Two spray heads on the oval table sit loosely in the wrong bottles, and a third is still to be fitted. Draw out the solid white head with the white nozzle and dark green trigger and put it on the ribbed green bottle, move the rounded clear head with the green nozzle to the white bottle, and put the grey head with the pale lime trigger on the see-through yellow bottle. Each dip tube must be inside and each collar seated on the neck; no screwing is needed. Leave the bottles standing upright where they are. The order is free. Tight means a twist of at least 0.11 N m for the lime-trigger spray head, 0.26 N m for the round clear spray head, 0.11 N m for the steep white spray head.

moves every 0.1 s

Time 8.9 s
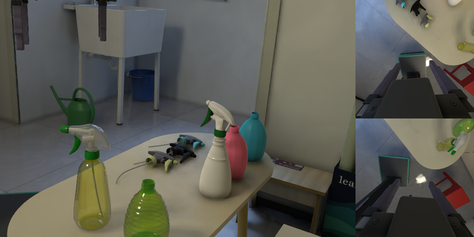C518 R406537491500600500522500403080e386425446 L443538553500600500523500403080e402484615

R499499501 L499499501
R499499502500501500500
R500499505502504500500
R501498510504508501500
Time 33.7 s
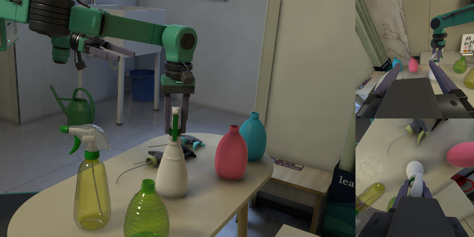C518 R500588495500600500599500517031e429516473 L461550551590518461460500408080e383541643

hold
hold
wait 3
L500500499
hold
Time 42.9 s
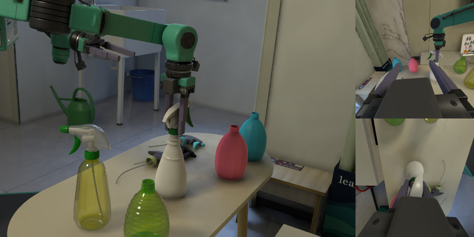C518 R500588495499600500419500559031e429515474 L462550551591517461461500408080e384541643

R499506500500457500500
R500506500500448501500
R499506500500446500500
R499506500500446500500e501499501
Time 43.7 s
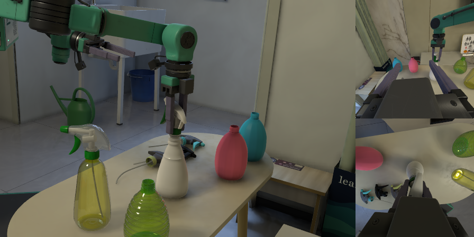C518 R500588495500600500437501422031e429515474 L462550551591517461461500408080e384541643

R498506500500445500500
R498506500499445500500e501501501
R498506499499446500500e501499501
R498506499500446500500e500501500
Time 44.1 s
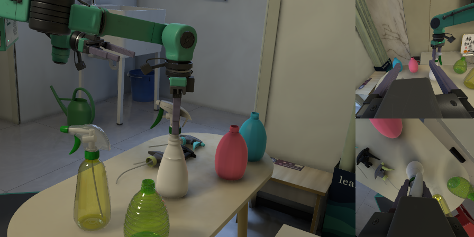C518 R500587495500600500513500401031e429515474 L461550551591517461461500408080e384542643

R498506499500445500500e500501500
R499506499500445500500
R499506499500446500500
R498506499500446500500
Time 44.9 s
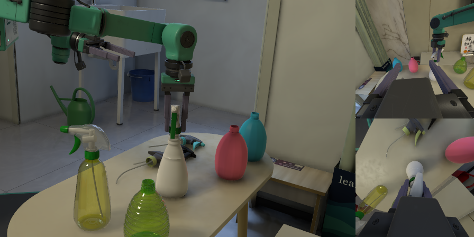C518 R500587495500600500598500518031e429515474 L461550551591517461461500408080e384541643

R498506498500446500500e500501499
R498506498500446500500
R498506498500445501500
R498506498500445501500
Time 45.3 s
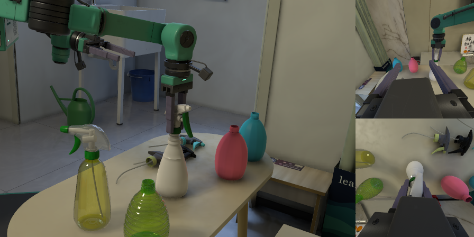C518 R500587495500600500554500584031e429516474 L461550551591517461461500408080e384542643

R498506498500446501500
R498506498500446501500e501500502
R498506498500449500500
R498506498500468500500
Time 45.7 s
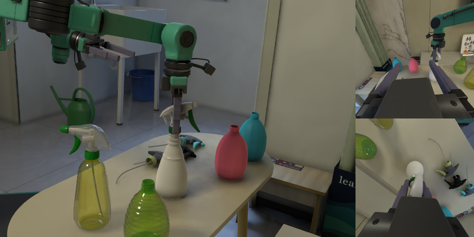C518 R500587495501600500479500598031e429515473 L461550551591517461461500408080e384541643

R499506498500488501500
hold
hold
R498500498
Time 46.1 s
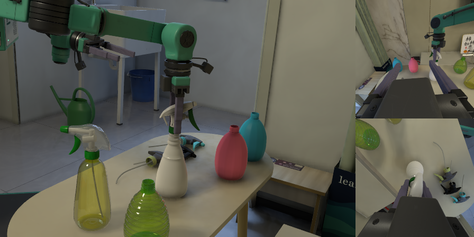C518 R500587495500600500469500595031e429515474 L461550551591517461461500408080e384541643

R498496498500503501500
R499495499500522500500
R499495501500542500500
R498497501500551500500e501497502
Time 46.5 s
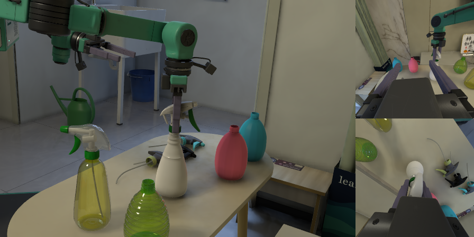C518 R500586495500600500492500600031e429515473 L462550551591517461461500408080e384541643

R499499501500553500500
R499499500500553500500
R499499500499553500500
R499499501499553500500
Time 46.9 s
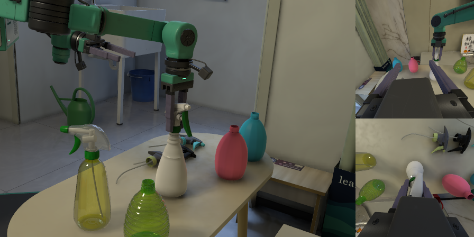C518 R500586495500600500574500568031e429515473 L462550551591517461461500408080e383541643

R499499501500553500500e501499502
R499499500500553500500
R499498500500553500500
R498499500500553500500
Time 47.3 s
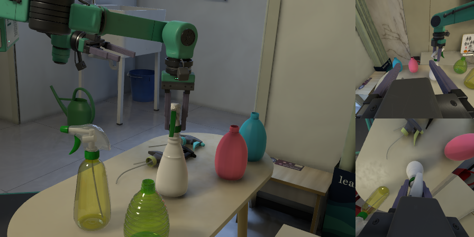C518 R500586495500600500600500493031e429515473 L462550551591517461461500408080e384542643

R499499500500553500500e501498502
R499499501500553500500
R499498501500553500500
R499499500500553500500
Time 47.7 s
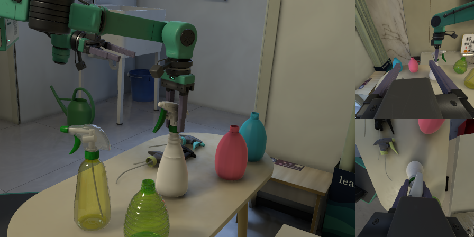C518 R500586495500600500564500423031e429515473 L462550551591517461461500408080e384541643

R499499500500553500500
R499499500500553500500e501498502
R499499500500553500500
R499498501500553500500
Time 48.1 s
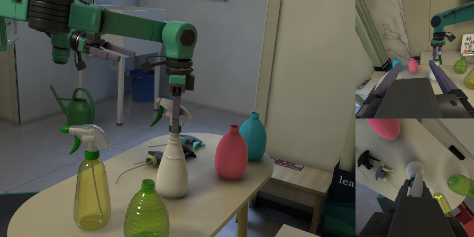C518 R500586495500600500499500400031e429514473 L462550551591517461461500408080e384541643

R498499500500553500500
R499499500500553500500e501498502
R499499500500553500500
R499498500500553500500
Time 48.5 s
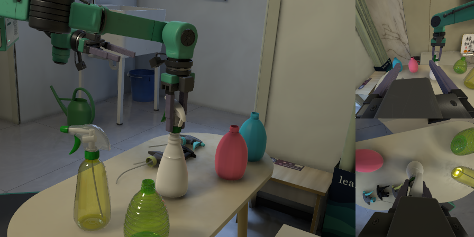C518 R500586495500600500420500440031e429514473 L462550551591517461461500408080e384542643

R498499501500553500500
R498499500500553500500
R499499500500553500500e501498502
R499498501500553500500
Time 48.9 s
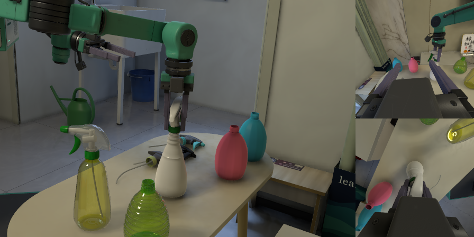C518 R500586495499600500400499506031e429514473 L462550551591517461461500408080e384542643

R499499501500550499500
R499504500500531499500
R499508500500507500500
R499506500500479500500
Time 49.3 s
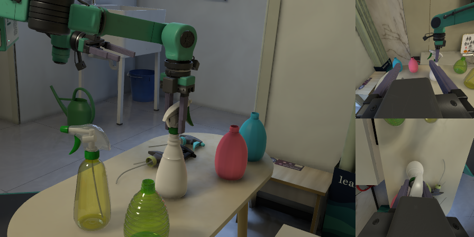C518 R500587495500600500419500558031e429515473 L461550551591517461461501408080e384541643

R499505500500457500500
R499505500500448501500e500500502
R499505500499446501500e502499504
R499505500499445500500e501500502
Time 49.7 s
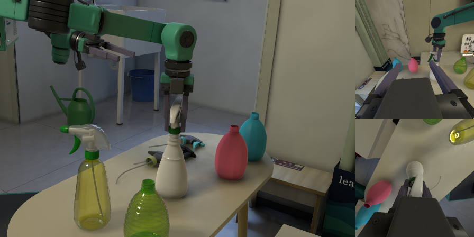C518 R500587495500600500400500492031e429515474 L461550551591517461461500408080e384542643

R499505500500445500500
R499505500500446500500
R498505500499446500500
R498505499499445500500
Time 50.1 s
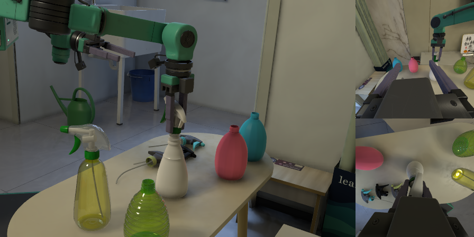C518 R500587495500600501437501422031e429515474 L462550551591517461461500408080e383541643

R499505499499445500500
R499505499499446500500e500500501
R499505499500446500500e500498501
R499505499500445500500
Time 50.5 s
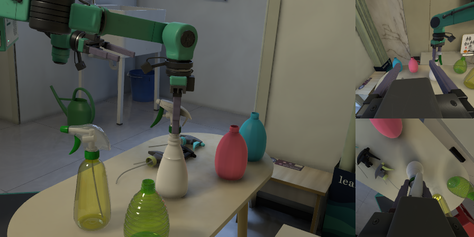C518 R500587495500600501513501401031e430515474 L461550551591517461461500408080e384542643

R498505499500445499500
R498505499500446499500
R499505499500446500500
R499505500500446500500e500500501
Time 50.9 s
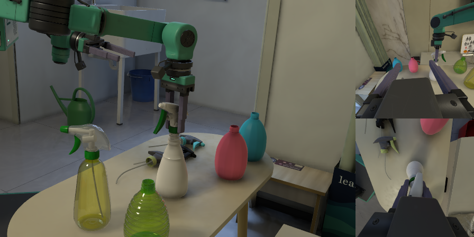C518 R500587495500600500581500441031e429516474 L461550551591517461461500408080e384541643

R499505500500446500500e500498501
R499505499500445500500
R498505499501445500500
R498505499501446500500
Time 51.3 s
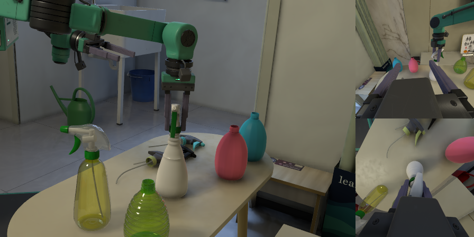C518 R500587495500600500598500518031e429515474 L461550551591517461461500408080e384541643

R498505499501446500500
R499505499501445500500
R499505499500445500500e500501500
R498505499500446500500e501498500
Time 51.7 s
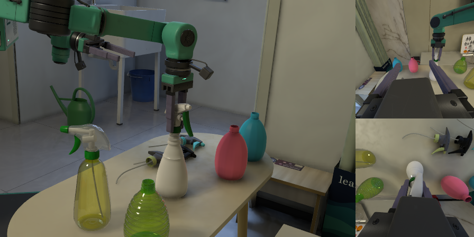C518 R500587495500600499554500584031e429515474 L461550551591517461461500408080e384542643

R498505498501446500500
R499505498500445501500
R499505499500449501500
R498505499500468500500
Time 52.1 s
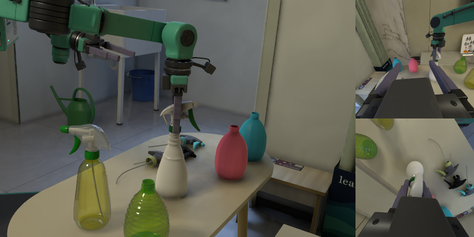C518 R500587495500600500479500598031e429515474 L461550551591517461461500408080e384541643

hold
R499505499500497501500
hold
hold
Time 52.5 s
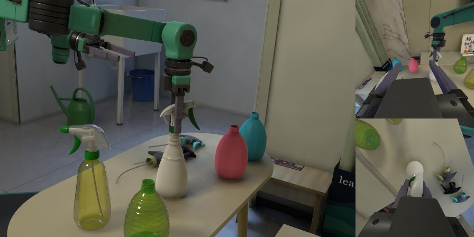C518 R500587495500600500469500595031e429516474 L461550551591517461461500408080e384541643

R499497500
R499487500
R499473501
R498462501e501485499
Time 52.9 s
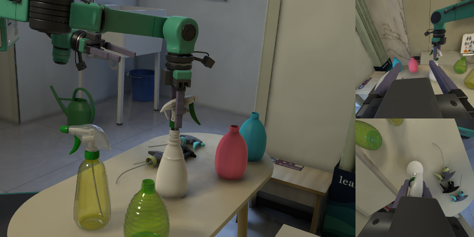C518 R500581495500600500469500595031e429514473 L462551551591517461461500408080e384542643

R499457502e500482502
R502456501
R505458502
R507461504
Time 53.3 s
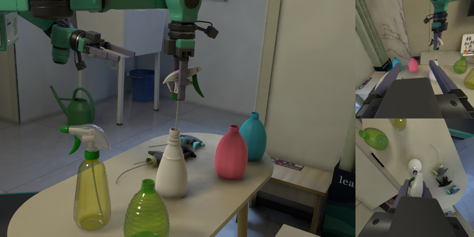C518 R501562496500600500469500595031e430506474 L462550551591517461461501408080e384541643

R507464504
R506466503
R503474501
R501482501
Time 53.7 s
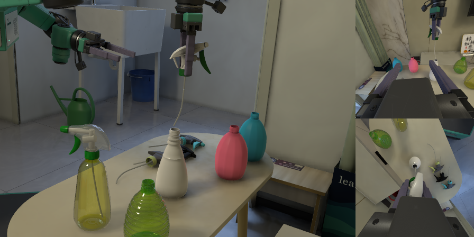C518 R504549497500600500469500595031e432501482 L462550551591517461461500408080e384541643

R499490500
hold
hold
hold
hold
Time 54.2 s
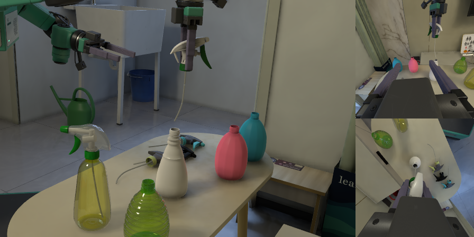C518 R505546497500600500469500595031e432500483 L462550551591517461461500408080e384541643

hold
R499500500
hold
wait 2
R496500490500504500500
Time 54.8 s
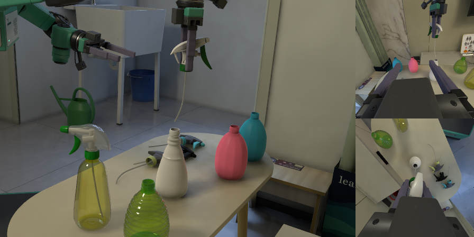C518 R505547497500600500469500595031e432500483 L462550551591517461461500408080e384541643

R493502477500509500500
R491504463500514499500e490501474
R489506454500517499500
R488506449500519500500
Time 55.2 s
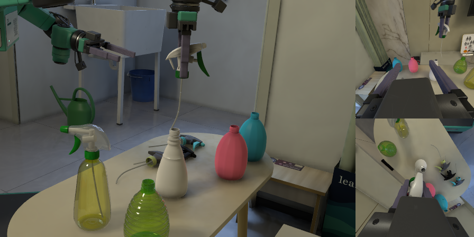C518 R501549482501600500488500599031e428501472 L462550551591517461461500408080e384542643

R488506448500520500500
R488506449499519500500
R488506449499519500500
R488506449499520500500
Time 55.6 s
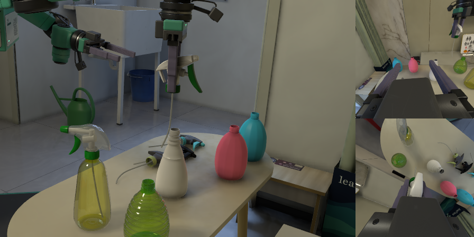C518 R497551461500600500514500599031e422504463 L462550551591517461461501408080e384542643

R488506449499519500500
R489505453499517499500
R491504459499516499500
R493503470499512500500
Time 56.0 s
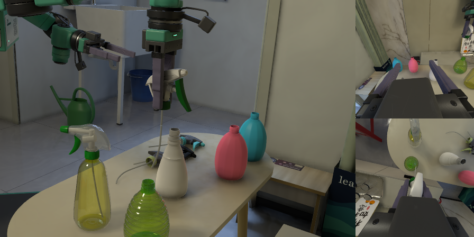C518 R492555437501600500544500590031e421505461 L462550551591517461461501408080e384542643

R495501482499507500500
R497499492499503500500
hold
hold
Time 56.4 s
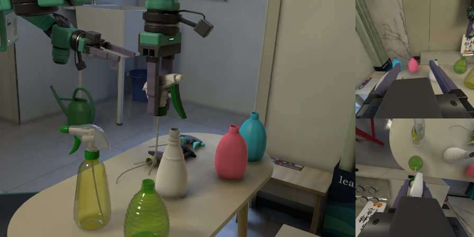C518 R491555432500600499550501587031e423505464 L462550551591517461461501408080e384542643

hold
R498499501
R497501500
R496506500
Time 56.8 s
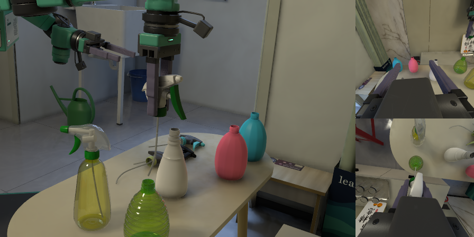C518 R490556432500600499550501587031e422505463 L462550551591517461461500408080e384542643

R496510500e493502492
R496513502
R495517504501500499500
R493522506
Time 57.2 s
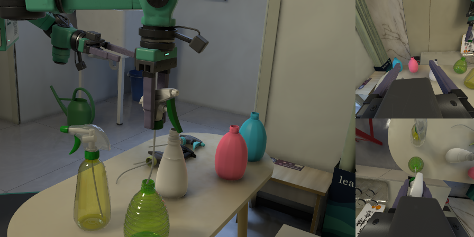C518 R489564433501600499550500587031e418507458 L462550551591517461461500408080e383541643

R493526507
R494529506
R495530505499500499500
R496530504497500497500
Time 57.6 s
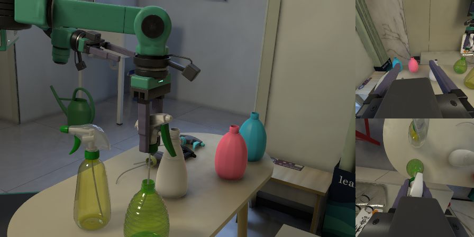C518 R487577435502600498550501587031e414511454 L462550551591517461461500408080e383541643

R497527503494500494500
R497522502490500491500
R496518503489500490500
R497516504491500490500
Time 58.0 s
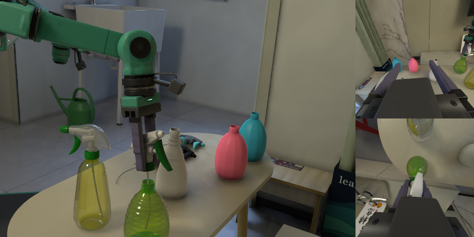C518 R486587436514598484550507586031e405514448 L462550551591517461461501408080e383541643

R498513503493500492500
R498510501494500495500
R499506501496500497500
hold
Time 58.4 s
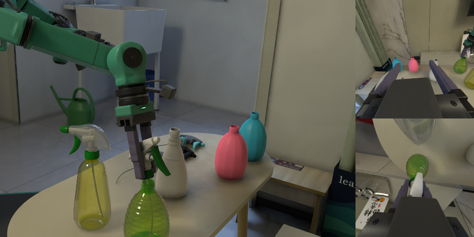C518 R486592437521595476551510585031e401514446 L462550551591517461461501408080e383541643

R499499500500500499500
hold
hold
R499500501
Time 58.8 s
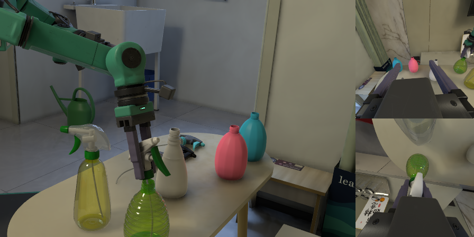C518 R486591436522595477551510585031e401514446 L462550551591517461461501408080e383541643

R500502500500500501500
R501501499
R502500498
R502499497
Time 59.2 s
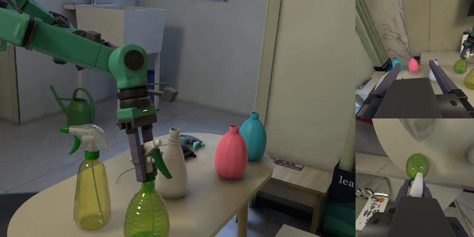C518 R487593436521595477551510585031e402515446 L462550551591517461461501408080e383541643

R502499497
R501500498502500502500
R500501500504500504500
R499501500507500507500
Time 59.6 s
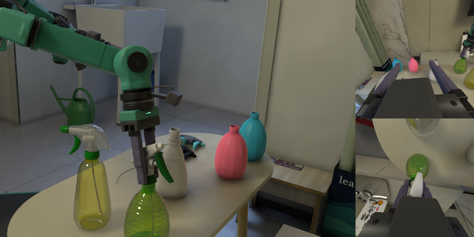C518 R487593435516597481551508586031e405515448 L462550551591517461461501408080e383541643

R499500500510500509500
R499499501511500510500
R499499502510500510500e527501523
R498500503507500506500
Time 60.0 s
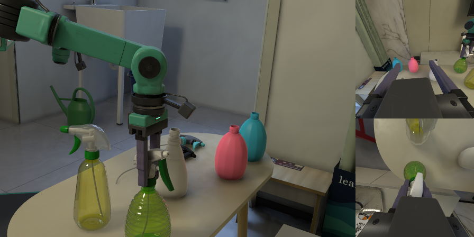C518 R487594435503600496550502587031e415516455 L462550551591517461461501408080e384542643

R498500502503500503500
R498501501
R498502500
R498503500500500500500
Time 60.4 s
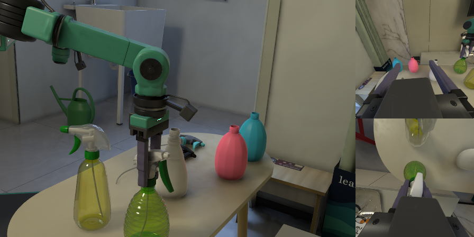C518 R487594435501600499550500587031e417516457 L462550551591517461461501408080e384541643

hold
hold
R499501501500493501500
R499501501501486501500
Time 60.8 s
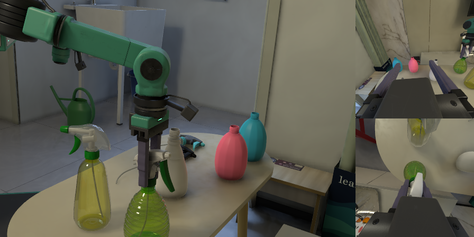C518 R487594435500600499543501590031e418517458 L462550551591517461461501408080e384542643

R498503500501490500500
R498505501500500500500
R498505501500521500500
R498505501501542501500
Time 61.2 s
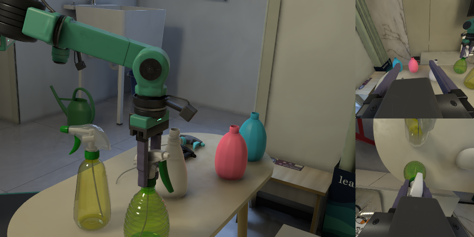C518 R487594435501600499550500586031e418517458 L461550551591517461461500408080e384542643

R499506501501551501500
R499506501501553500500e503500503
R499506501501553500500
R499506501501554500500
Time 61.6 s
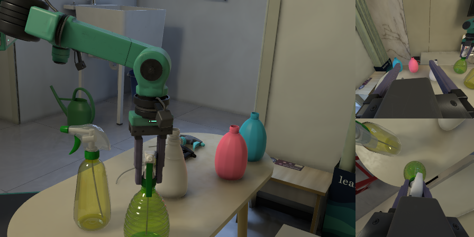C518 R487594435500600499599500516031e419517459 L461550551591517461461500408080e384541643

R499506501500554500500
R499506501500553500500
R499506501501553499500
R499506501500553499500e501499499
